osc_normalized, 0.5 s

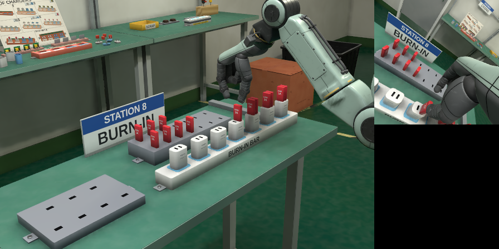R 497 -114 157, 1 0 -100, 93 -38 1, 17, tips 19 31 149, 20 82 150, 8 52 85, -14 49 76. Camera 119 976 540, 40 -84 -38, -91 -42 -3

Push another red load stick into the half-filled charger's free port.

[0.641, 0.118, -0.109, -0.003, 0.002, 0.088, 0.70, -0.002, -0.007, -0.001, 0.000, 0.000, 0.000, -0.006, -0.001, 0.023, 0.000, -0.001, 0.010]
